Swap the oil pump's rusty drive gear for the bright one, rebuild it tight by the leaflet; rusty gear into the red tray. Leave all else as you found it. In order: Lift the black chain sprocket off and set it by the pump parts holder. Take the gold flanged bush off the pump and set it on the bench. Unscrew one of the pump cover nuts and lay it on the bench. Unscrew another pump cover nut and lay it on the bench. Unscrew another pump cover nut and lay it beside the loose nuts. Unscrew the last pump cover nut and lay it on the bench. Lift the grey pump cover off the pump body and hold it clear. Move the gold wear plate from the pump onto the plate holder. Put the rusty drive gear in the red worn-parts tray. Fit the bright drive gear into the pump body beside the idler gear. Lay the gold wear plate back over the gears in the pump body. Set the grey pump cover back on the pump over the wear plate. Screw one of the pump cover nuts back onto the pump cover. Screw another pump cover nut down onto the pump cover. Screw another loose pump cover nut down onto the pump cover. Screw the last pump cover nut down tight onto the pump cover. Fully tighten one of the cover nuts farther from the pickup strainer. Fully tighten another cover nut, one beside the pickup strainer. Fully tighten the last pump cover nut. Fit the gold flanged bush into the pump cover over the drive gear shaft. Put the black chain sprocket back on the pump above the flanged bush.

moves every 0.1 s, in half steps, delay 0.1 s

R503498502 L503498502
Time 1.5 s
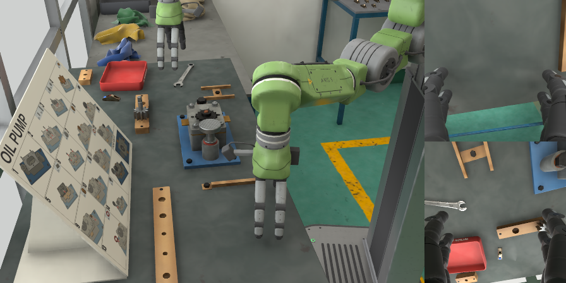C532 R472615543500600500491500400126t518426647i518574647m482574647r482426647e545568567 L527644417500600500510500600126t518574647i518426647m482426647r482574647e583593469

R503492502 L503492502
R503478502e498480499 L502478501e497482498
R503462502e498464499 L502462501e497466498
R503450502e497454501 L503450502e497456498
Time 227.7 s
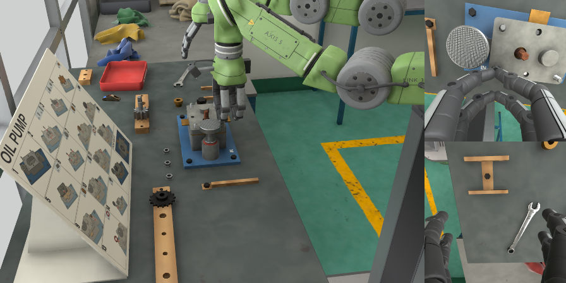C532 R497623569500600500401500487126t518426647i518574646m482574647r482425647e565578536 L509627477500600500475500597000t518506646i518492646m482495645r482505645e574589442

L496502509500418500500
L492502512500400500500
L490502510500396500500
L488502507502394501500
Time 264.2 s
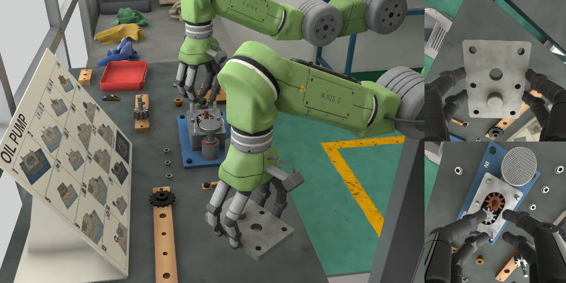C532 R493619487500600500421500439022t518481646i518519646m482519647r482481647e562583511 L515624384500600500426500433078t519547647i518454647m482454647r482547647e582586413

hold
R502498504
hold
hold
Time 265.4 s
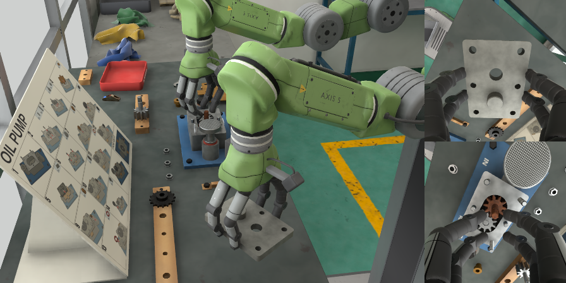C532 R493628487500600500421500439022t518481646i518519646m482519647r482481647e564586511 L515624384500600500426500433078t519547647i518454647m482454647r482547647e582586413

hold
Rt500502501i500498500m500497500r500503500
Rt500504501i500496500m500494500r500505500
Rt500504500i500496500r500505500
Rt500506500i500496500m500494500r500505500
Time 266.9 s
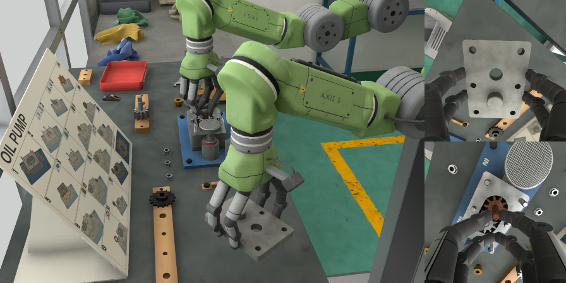C532 R493628487500600500421500438004t518491646i518511646m482504646r482494646e564587511 L514624384500600500426500433078t519547647i518454647m482454647r482547647e582586413

Rr500522488
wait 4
R502496501
hold
hold
hold
R503494502
R503490502
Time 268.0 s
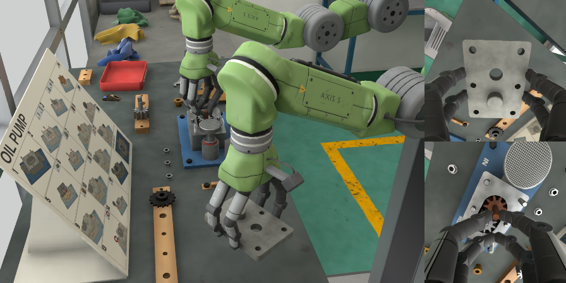C532 R493628487500600500421500438004t518491646i518511646m482504646r482494646e564587511 L514624384500600500426500433078t519547647i518454647m482454647r482547647e582586413

R502482501
R502476501
R502468501
R503462502
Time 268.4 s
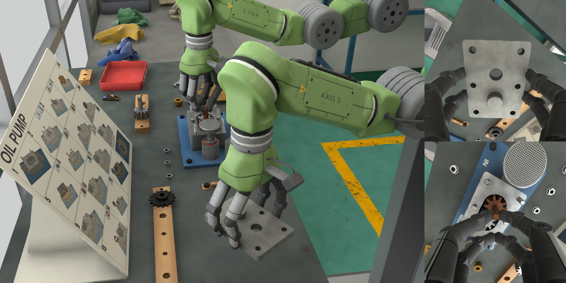C532 R493625487500600500421500438004t518491646i518511646m482504646r482494646e564585511 L514624384500600500426500433078t519547647i518454647m482454647r482547647e582586413

R503456502
R503454502 Lt500475497i500537492m500542490r500455490
R502452508
R499456519
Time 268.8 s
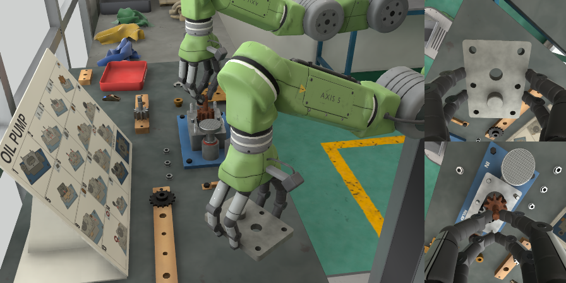C532 R493615487500600500421500438004t518491646i518511646m482504646r482494646e563577511 L514624384500600500426500433078t519547647i518454647m482454647r482547647e582586413

R496468538500496500500
R495484540500494500500
hold
hold
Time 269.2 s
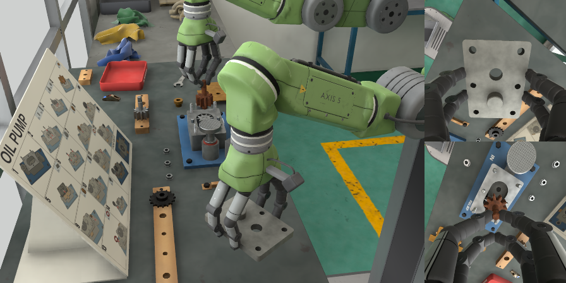C532 R492610493500600500423500437004t518491646i518511646m482504646r482494646e562575513 L515624384500600500426500433077t519547647i518454647m482454647r482547647e582586413

hold
hold
hold
hold
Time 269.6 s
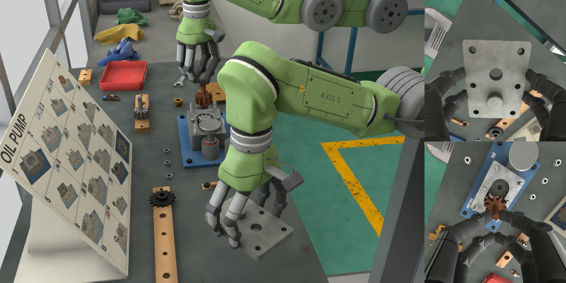C532 R492610494500600500423500436004t518491646i518511646m482504646r482494646e562575513 L514624384500600500426500433077t519547647i518454647m482454647r482547647e582586413

hold
hold
R496498509500498500500
R487498520500494500500
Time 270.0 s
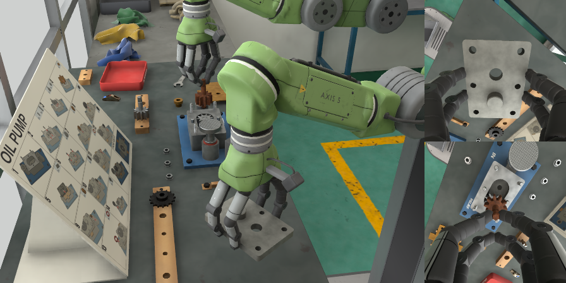C532 R492610494500600500423500436004t518491646i518511646m482504646r482494646e562575513 L514624384500600500426500433077t519547647i518454647m482454647r482547647e582586413

R469498535500490500500
R456498550500486500500
R447500568500480500500
R445502578500478500500
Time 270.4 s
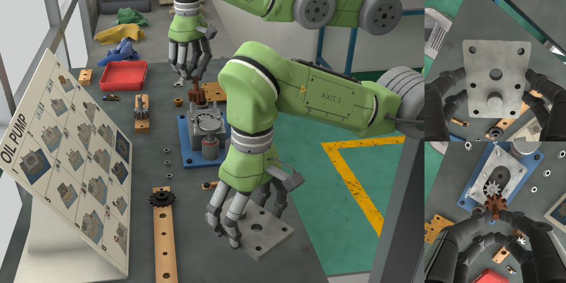C532 R486610500500600500427500431004t518491646i518511646m482504646r482494646e557574514 L515624384500600500426500433077t519547647i518454647m482454647r482547647e582586413

R449506586499478502500
R456508591499476502500
R462508595501478503500e466490535
R465508595501480503500e468488536
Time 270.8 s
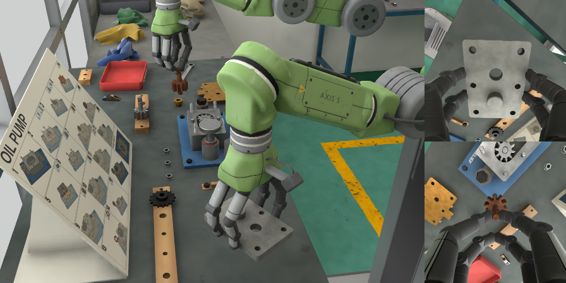C532 R474612517501600500440500420004t518491646i518511646m482504646r482494646e548572520 L514624384500600500426500433077t519547647i518454647m482454647r482547647e582586413

R467508596501482503500e466490540
R467508596501484503500e463490540
R465506597502486501500
R465506597502486501500
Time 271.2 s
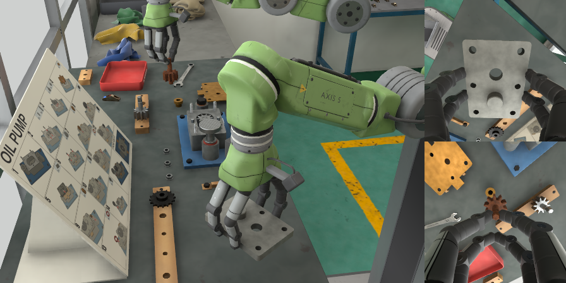C532 R466615538501600500451500413004t518491646i518511646m482504646r482494646e541569529 L515624385500600500426500433077t519547647i518454647m482454647r482547647e582586413

R467506596501488503500
R468506594501488503500
R469506592501488503500
R472504587501488503500
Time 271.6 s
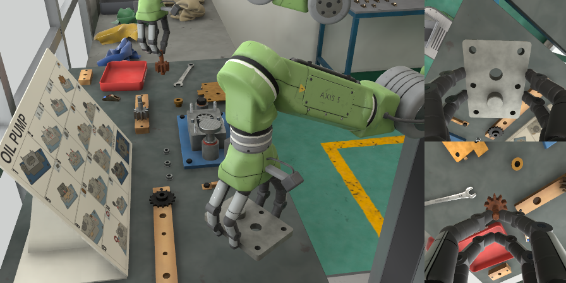C532 R457617560501600499461500408004t518491646i518511646m482504646r482494646e530564541 L514624385500600500426500433077t519547647i518454647m482454647r482547647e582586413

R476504575501490503500
R481502557502494504500
R491498530503496502500
R499496509502498501500
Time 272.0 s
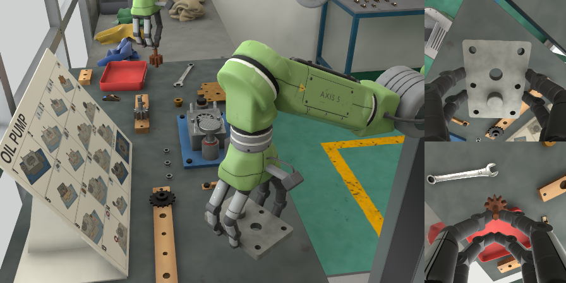C532 R452618575501600500467500406004t518491646i518511646m482504646r482494646e524559548 L514624385500600500426500433077t519547647i518454647m482454647r482547647e582586413

hold
hold
hold
hold
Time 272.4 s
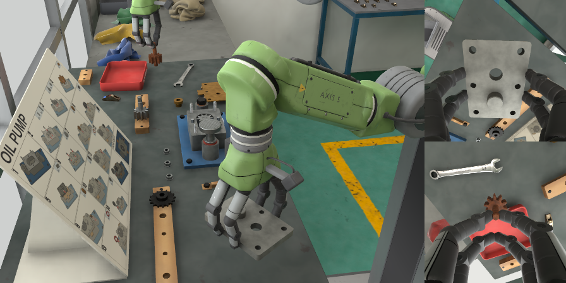C532 R451618576500600500467500406004t518491646i518511646m482504646r482494646e524559549 L514624385500600500426500433077t519547647i518454647m482454647r482547647e582586413

R504498498
R505496496
hold
hold
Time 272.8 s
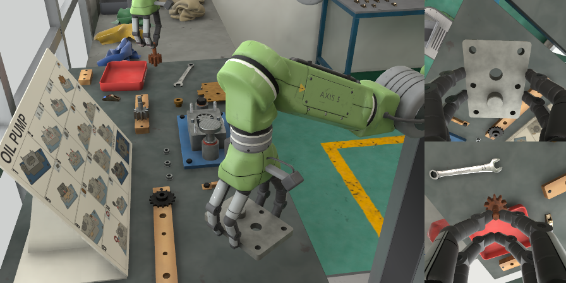C532 R451618575500600500467500406004t518491646i518511646m482504646r482494646e524559548 L514624385500600500426500433077t519547647i518454647m482454647r482547647e582586413

hold
R496496499503500507500
R484498502504500515500
R471500504509500526500
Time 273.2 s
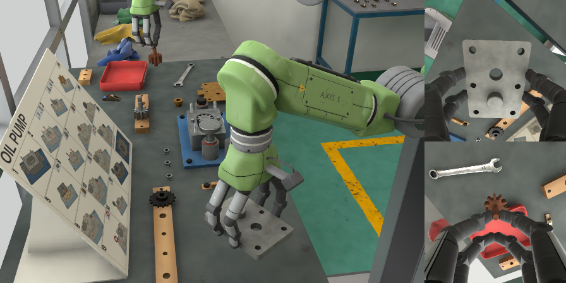C532 R450618575497600501467500406004t518491646i518511646m482504646r482494646e525561548 L514624385500600500426500433077t519547647i518454647m482454647r482547647e582586413

R457500507513500538500t500516492i500475487
R443502510518500548500
R434504511519500554500
R438512509517500550500
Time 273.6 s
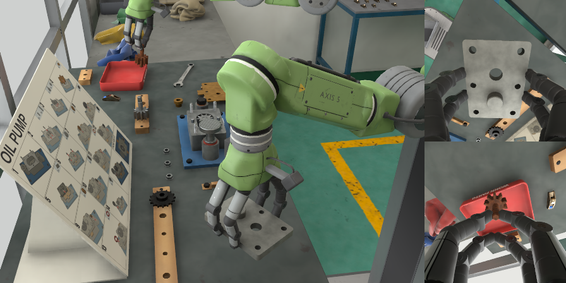C532 R439619578469595511467501406004t519491646i518511646m482504646r482494646e531575545 L514624385500600500426500433077t519547647i518454647m482454647r482547647e582586413

R444520511514500541500
R457530510510500528500
R471536507505500518500
R488538504503500509500
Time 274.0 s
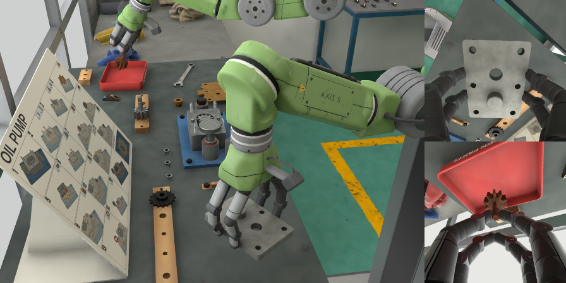C532 R428624580449584518467500406004t519491646i518511646m482504646r482494646e532582543 L514624385500600500426500433077t519547647i518454647m482454647r482547647e582586413

R502532501
R512526496
R521520495
R524520492
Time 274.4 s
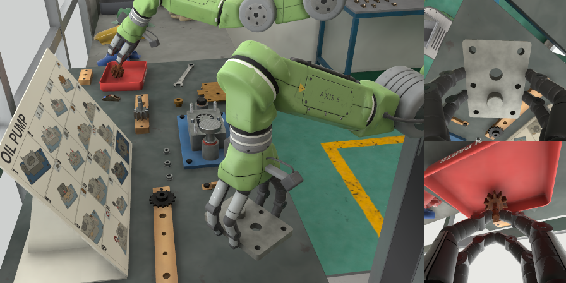C532 R426631580445582519467500406004t519491646i518511646m482504646r482494646e534586543 L514624385500600500426500433077t519547647i518454647m482454647r482547647e582586413

R524520492
R524524492
R522526493
R517522497
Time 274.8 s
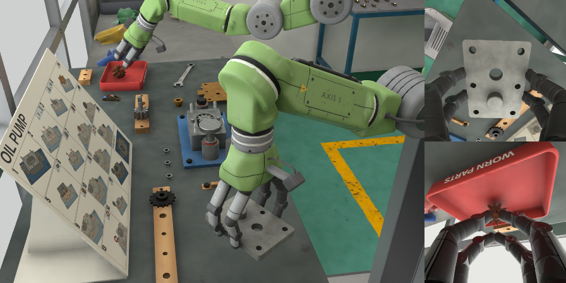C532 R431635579445581520467500406004t518491646i518511646m482504646r482494646e538591541 L515624384500600500426500433077t519547647i518454647m482454647r482547647e582586413

R512514496t500512494i500482491m500483491r500517491
R509508497t500504498i500494497m500494497r500506497
Rt500499500i500501500m500501500r500499500
Rt500499500i500502500r500499500
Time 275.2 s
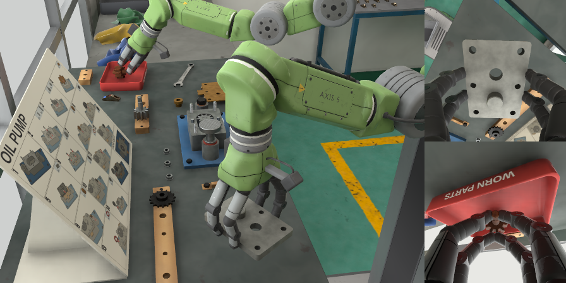C532 R433639578445581520467500406004t518491646i518510646m482504646r482493646e541593540 L514624385500600500426500433077t519547647i518454647m482454647r482547647e582586413

R504498501t500498500i500502500m500502500r500499500
Rt500498500i500502500m500502500r500498500
Rt500495500i500505500m500507500r500494500
Rt500491500i500510500m500513500r500489500
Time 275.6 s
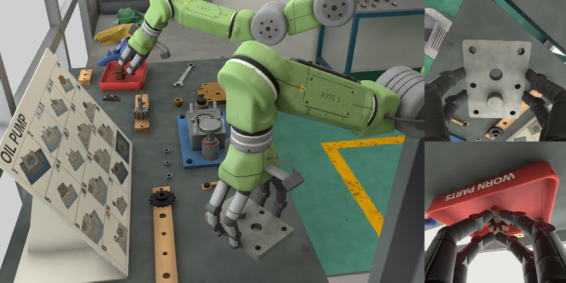C532 R433639578445581519467500406010t518488647i518514646m482507646r482491646e541593541 L514624385500600500426500433077t519547647i518454647m482454647r482547647e582586413

Ri500507500m500513500r500489500
Ri500503501
hold
hold
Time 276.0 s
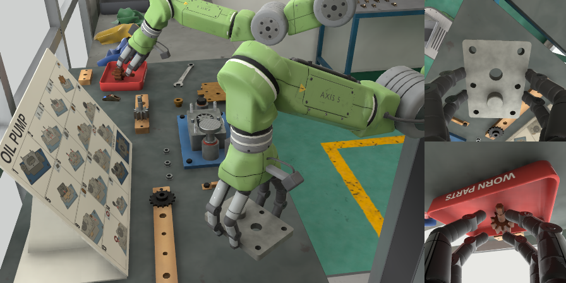C532 R433639578445581519467500406026t518480647i518521646m482519646r482481646e541593541 L514624385500600500426500433077t519547647i518454647m482454647r482547647e582586413

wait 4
R502498501
hold
hold
hold
R512472496
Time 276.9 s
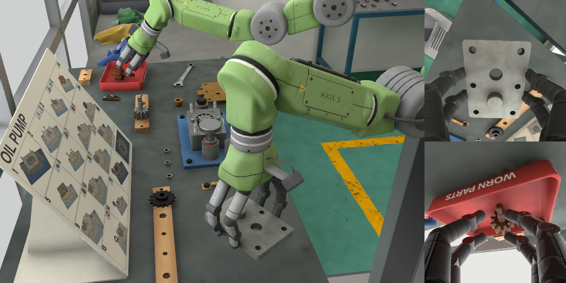C532 R433639578445581519467500406025t518479647i518521647m482521646r482479646e541593541 L514624385500600500426500433077t519547647i518454647m482454647r482547647e582586413

R520452492t500502500i500498499m500498500r500502500
R522456493497500493500t500504499i500494498m500496499r500504499
R519474493493500486500t500501500i500499500m500499501r500501501
R523474494490500472500
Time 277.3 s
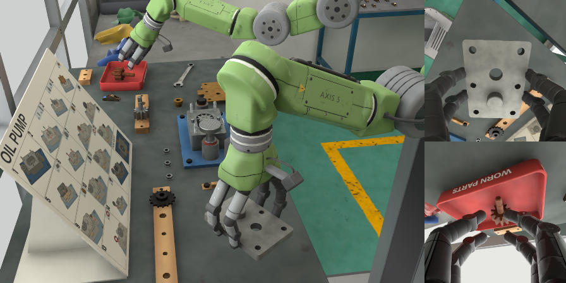C532 R437632577448583518467500406020t518482646i518518646m482519646r482481646e541591541 L515624385500600500426500433077t519547647i518454647m482454647r482547647e582586413

R531466490486500459500m500501501r500499501
R539456485483500450500i500501500
R543454479481502446500r500501500
R541458465482506452500
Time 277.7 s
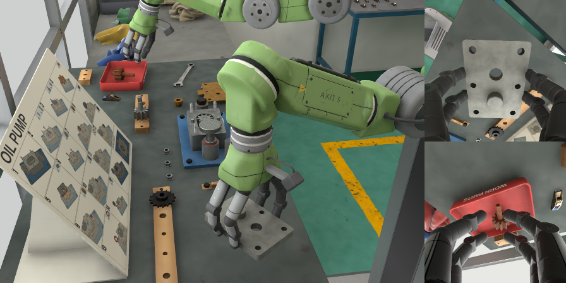C532 R444625574474596509467500406022t518481647i518519647m482520647r482480647e531575544 L514624385500600500426500433077t519547647i518454647m482454647r482547647e582586413

R534468450485510461500
R523480434489516473500
R512490419493522486500
R507500408497524493500
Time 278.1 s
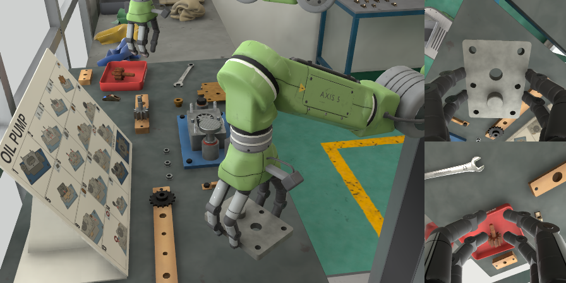C532 R449620565497600501460500408022t518481647i518519647m482519647r482481647e525566542 L514624385500600500426500433077t519547647i518454647m482454647r482547647e582586413

R503502406499524497500
R503502406500526500500
R501502406500526500500
R502504407498526499500
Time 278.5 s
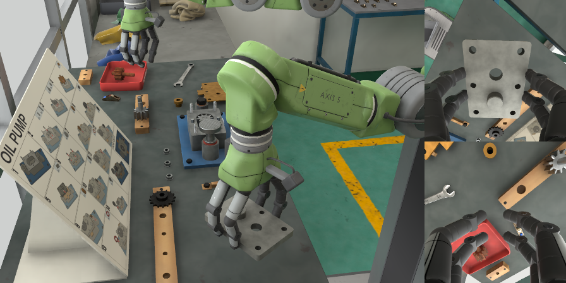C532 R450621543500600501442500419022t518481647i518519647m482519647r482481647e526570530 L514624385500600500426500433077t519547647i518454647m482454647r482547647e582586413

R502504407498526499500
R503504410500526500500
R502502415500524500500
R502502426499520502500e495500465
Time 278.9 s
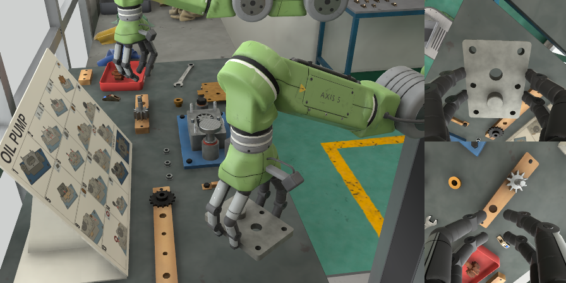C532 R449622525500600501429501430022t518481647i518519647m482519647r482481647e526573523 L514624385500600500426500433077t519547647i518454647m482454647r482547647e582586413

R502500443499516502500
R504498469
hold
hold
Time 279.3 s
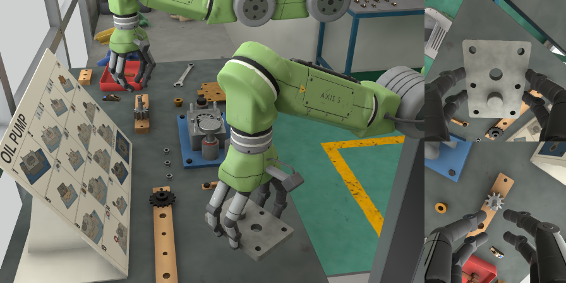C532 R449622513500600501421500438022t518481647i518519647m482519647r482481647e526573518 L514624384500600500426500433077t519547647i518454647m482454647r482547647e582586413

hold
hold
hold
R503500502
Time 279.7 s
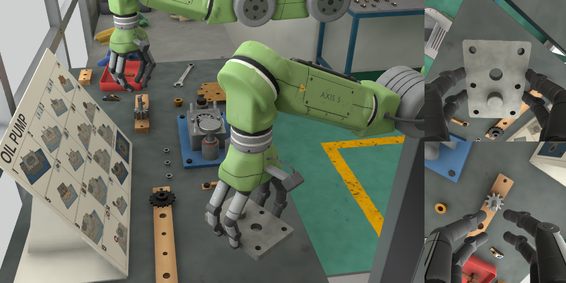C532 R449622513500600500421500438022t518481647i518519647m482519647r482481647e526573518 L514624385500600500426500433077t519547647i518454647m482454647r482547647e582586413

hold
R503498502
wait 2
R503506502500502500500
R504516501
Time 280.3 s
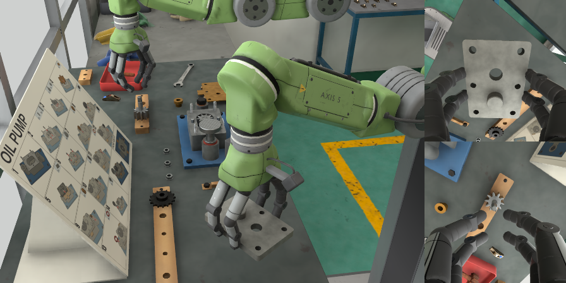C532 R449622513500600500421500438022t518481647i518519647m482519647r482481647e526573518 L514624384500600500426500433077t519547647i518454647m482454647r482547647e582586413

R504526501500502500500
R503530502500502500500
R503528502
R503522502499502502500
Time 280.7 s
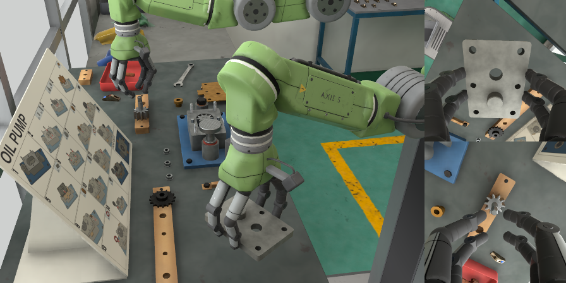C532 R449628514500600501420501440022t518481647i518519647m482519647r482481647e526576518 L514624384500600500426500433077t519547647i518454647m482454647r482547647e582586413

R504512501
hold
R504498501500500500500
Rt500503500i500497500m500496500r500503500
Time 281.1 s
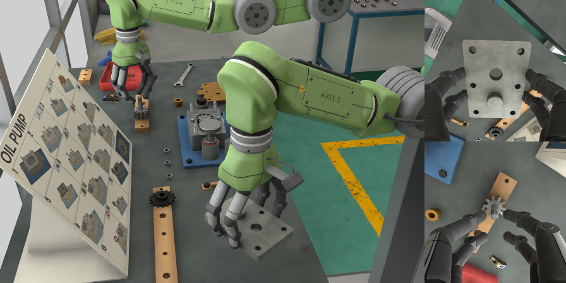C532 R449631513500600500420500440022t518481647i518519647m482519647r482481647e527578518 L514624385500600500426500433077t519547647i518454647m482454647r482547647e582586413

Rt500505500i500495500m500494500r500506500
Rt500505500
Rt500505500i500495500m500494500r500506500
R503498502t500505500i500495500m500494500r500506500
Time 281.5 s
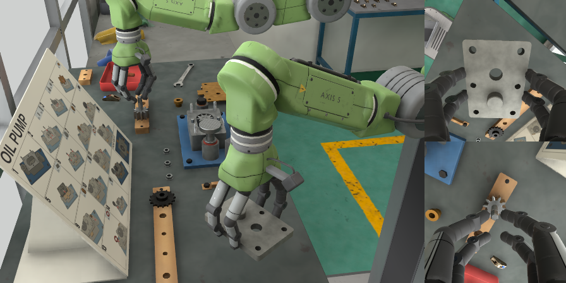C532 R450631513500600500420500440013t518486647i518515647m482514647r482486647e527578518 L514624384500600500426500433077t519547647i518454647m482454647r482547647e582586413

Rt500505500i500495500m500494500r500506500
Rt500501500i500495500m500494500r500506500
Rt500499500i500499500m500494500r500506500
Rt500507497i500490496m500491496r500509496
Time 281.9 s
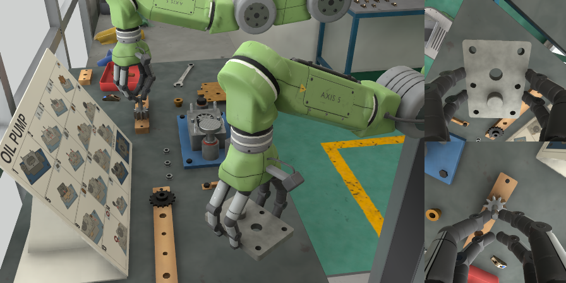C532 R450631514500600500420500440008t518488647i518512647m482507647r482493647e526577518 L515624384500600500426500433077t519547647i518454647m482454647r482547647e582586413

Rt500514494i500482491m500483491r500516491
Rt500519491i500475487m500477486r500523486
Rr500522487
Rt500518491m500478487r500522487
Ri500475487
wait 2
R502494501
R502488501
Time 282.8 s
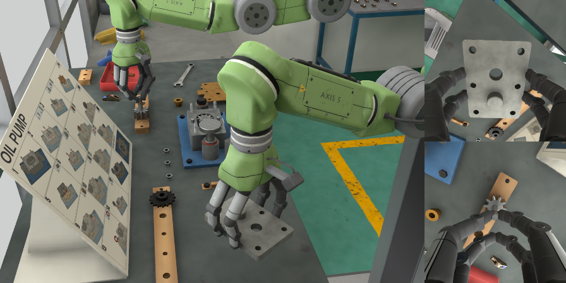C532 R450631514500600500420500440004t518490646i518510646m482505646r482495646e527578518 L514624384500600500426500433077t519547647i518454647m482454647r482547647e582586413

R504476501
R504466501
R504452501
R506444499
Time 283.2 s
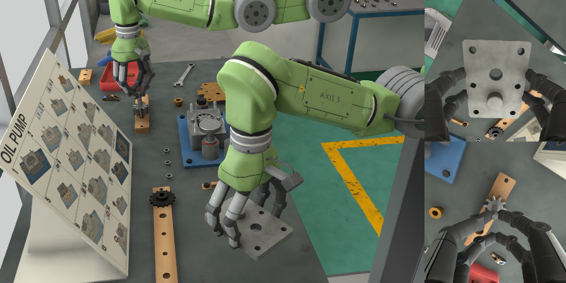C532 R449626514500600500420500440004t518490646i518510646m482505646r482495646e526575518 L514624385500600500426500433077t519547647i518454647m482454647r482547647e582586413

R513442495
R525448488
R546458475
R562472465
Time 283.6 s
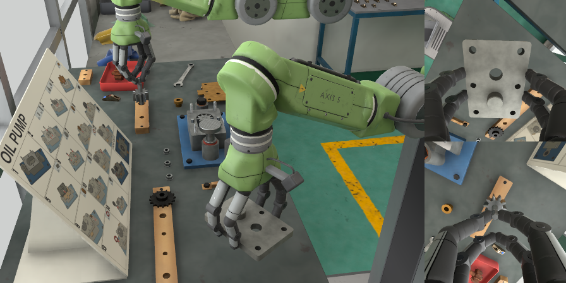C532 R452616512499600500420500440004t518490646i518510646m482505646r482495646e527572517 L514624385500600500426500433077t519547647i518454647m482454647r482547647e582586413

R578486456
R587492450499498497500
R590496450
R588498449
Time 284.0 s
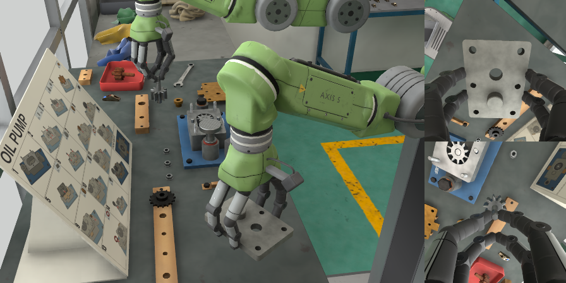C532 R469612502499600500420499439004t518490646i518510646m482505646r482495646e544576513 L515624384500600500426500433077t519547647i518454647m482454647r482547647e582586413

R588500449
R585500449499498497500
R574506458
R560514468
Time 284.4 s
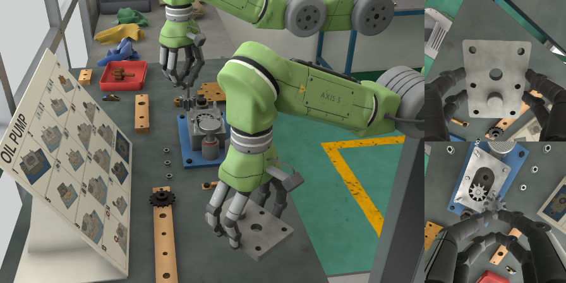C532 R486612491499600500421499439004t518490646i518510646m482505646r482495646e557579511 L515624384500600500426500433077t519547647i518454647m482454647r482547647e582586413

R541520479
R522520489
R509512497
hold
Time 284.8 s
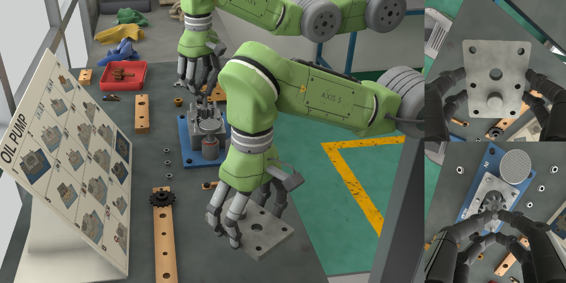C532 R493616487499600500421499439004t518490646i518510646m482505646r482495646e561581510 L515624384500600500426500433077t519547647i518454647m482454647r482547647e582586413

hold
hold
R505498503
R505502503500498500500
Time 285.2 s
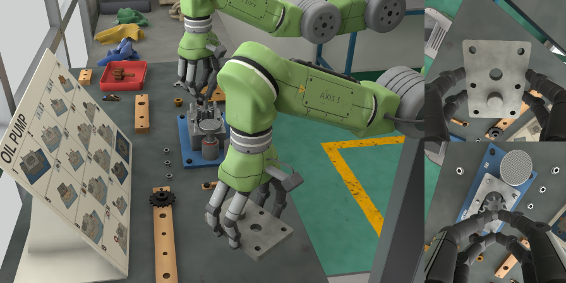C532 R493616487500600500421500439004t518490646i518510646m482505646r482495646e562582510 L514624384500600500426500433077t519547647i518454647m482454647r482547647e582586413

R505506503500496500500
R503510502e500504500
R502510501e500502500
R503510502e500502500
